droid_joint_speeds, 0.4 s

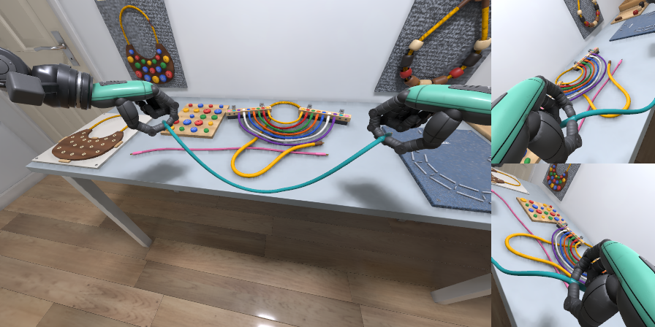R joints 90 81 -58 127 98 -46 8, 508 -166 174, 17 32 -93, 74 58 34, 0, tips 17 39 105, 19 56 108, 6 45 63, -10 43 56, -22 41 51. L joints 65 90 -36 118 118 -47 -15, 514 247 174, 16 -33 -93, -74 59 -33, 0, tips 16 -38 105, 19 -55 108, 6 -45 63, -10 -43 56, -22 -42 51. Torso joints 124. Base. Head 10 27. Camera 217 16 378, 70 16 -69, 17 -98 -5

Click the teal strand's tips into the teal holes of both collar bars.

[-0.20, -0.09, 0.05, -0.40, 1.07, 0.02, -1.45, 1.00, 0.000, 0.000, 0.000, 0.000, 0.000, 0.000, 0.000, 0.000, 0.000, 0.000, 0.000, 0.000, 0.000, 0.000, 0.000, -0.02, -0.49, 0.04, -0.33, 0.42, -0.29, -0.83, 1.00, 0.000, 0.000, 0.000, 0.000, 0.000, 0.000, 0.000, 0.000, 0.000, 0.000, 0.000, 0.000, 0.000, 0.000, 0.000, -0.001, 0.000, 0.000, 0.000, 0.00, 0.00]
